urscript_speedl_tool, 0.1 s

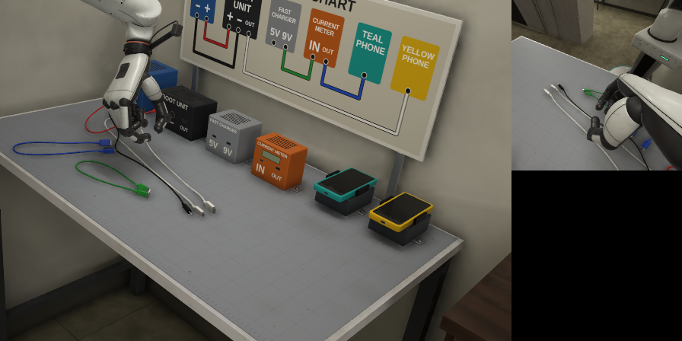R -158 585 1305, 49 87 -5, -54 26 -80, 7, tips 25 46 155, 25 88 157, 9 62 105, -14 57 94, -30 55 84. Base. Camera 674, 6 44 90, 99 -14 0

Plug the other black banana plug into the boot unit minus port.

speedl(in_tool([0.167, 0.058, 0.073, -0.33, 0.22, 0.57]), a=5)
rq_move(242)
set_thumb([0.000, 0.000, 0.000])
set_index([0.000, 0.000, 0.000])
set_middle([0.000, 0.000, 0.000])
set_ring([0.000, 0.000, 0.000])
set_little([0.000, 0.000, 0.000])
set_base([0.000, 0.000, 0.00])
